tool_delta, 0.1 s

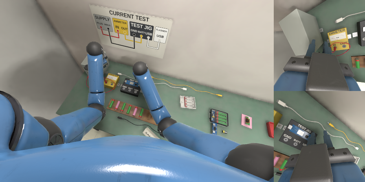R 33 658 479, 8 88 46, 88 -28 39, 29. L -238 616 541, -13 92 37, 61 37 -70, 29. Base. Camera 782, 0 88 47, 100 0 0

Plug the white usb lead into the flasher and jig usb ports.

R484527506499492490500 L511504508500494509500 B500500500
